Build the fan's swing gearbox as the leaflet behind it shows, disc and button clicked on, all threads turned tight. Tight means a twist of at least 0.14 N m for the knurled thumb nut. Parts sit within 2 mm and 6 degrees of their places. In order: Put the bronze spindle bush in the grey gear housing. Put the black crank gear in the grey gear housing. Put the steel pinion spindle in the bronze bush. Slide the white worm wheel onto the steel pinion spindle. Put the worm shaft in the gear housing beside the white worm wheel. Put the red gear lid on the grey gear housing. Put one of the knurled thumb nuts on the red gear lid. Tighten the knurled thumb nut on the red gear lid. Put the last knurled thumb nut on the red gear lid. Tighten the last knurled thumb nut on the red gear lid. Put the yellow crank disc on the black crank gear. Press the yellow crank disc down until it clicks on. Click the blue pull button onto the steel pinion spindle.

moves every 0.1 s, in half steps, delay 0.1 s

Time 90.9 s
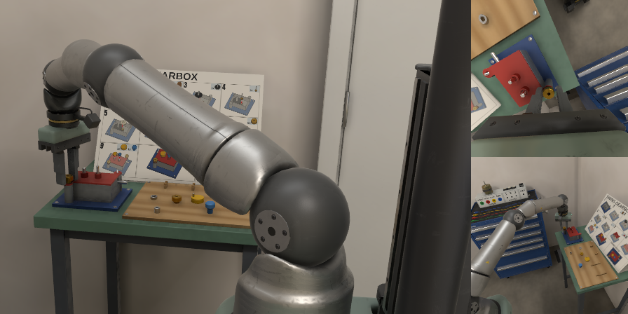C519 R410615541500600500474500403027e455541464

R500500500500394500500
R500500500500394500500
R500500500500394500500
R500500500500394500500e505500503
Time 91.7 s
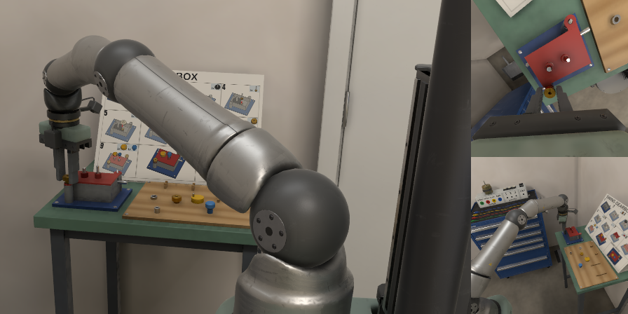C519 R410615542500600500598500478027e458539467

R500500500500394500500
R500500500500394500500
R500500500500394500500
R500500500500394500500
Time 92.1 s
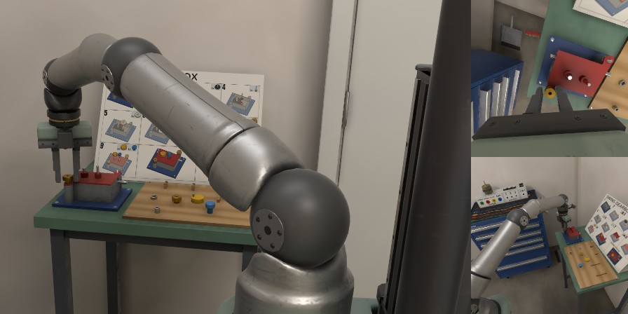C519 R410615542500600500588500547027e461539469

R500500500500394500500
R500500500500394500500
R501502498501394498500
R500500500501396498500
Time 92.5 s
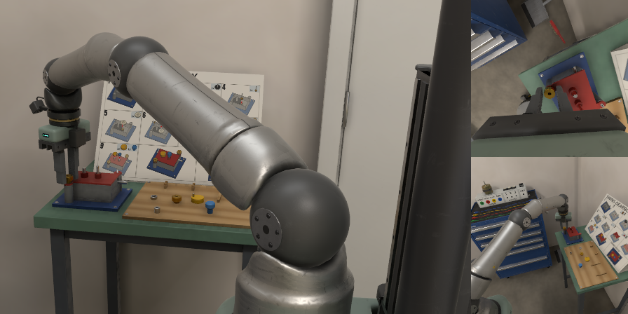C519 R410615541500600500527500596027e463538471

R500500500500394500500
R500500500500394500500
R500500500500394500500
R500500500500394500500
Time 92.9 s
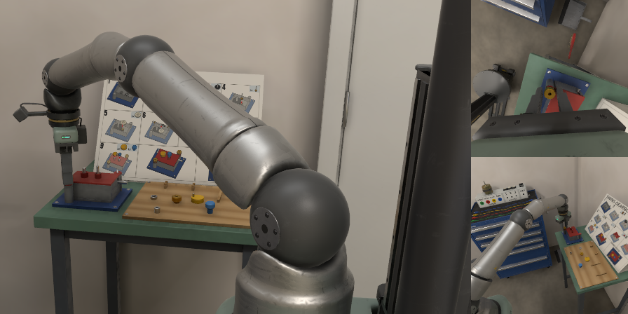C519 R410615541500600500449500586027e465538472

R500502500500402500500
R500500500500440500500
R500500500500478500500
R500500500
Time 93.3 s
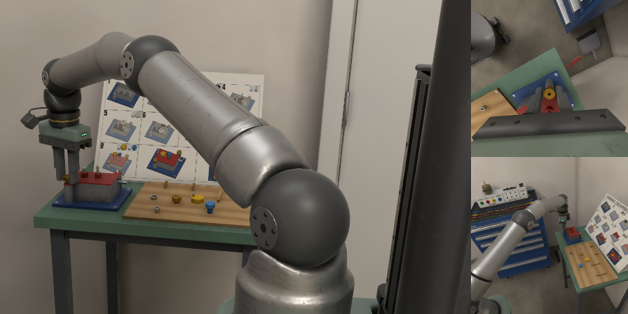C519 R410615541500600500410500544027e467538473

hold
R500500500500508500492
R500500500500546500500
R500500500500586500500
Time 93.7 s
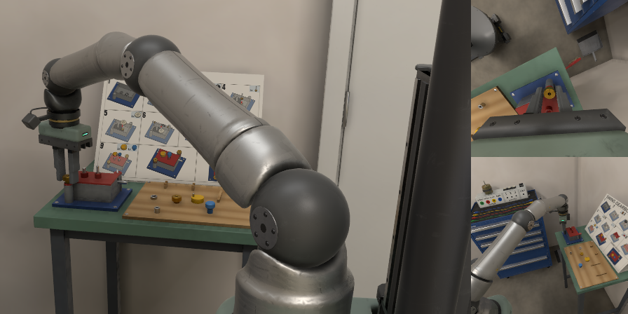C519 R410615542500600500418500557021e466538473

R500500500500604500500
R500500500500606500500
R500500500500606500500
R500500500500606500500
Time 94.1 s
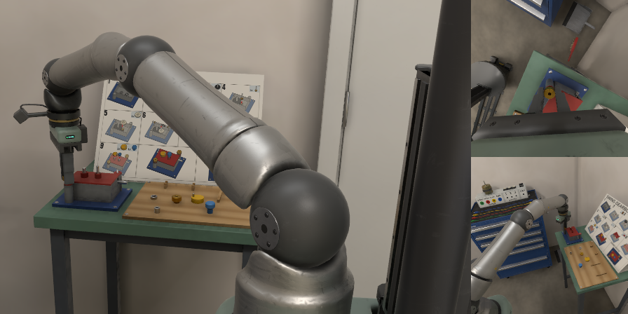C519 R410615542500600500473500596021e464538471

R500500500500606500500
R500500500500606500500
R500500500500606500500
R498500499500606500500
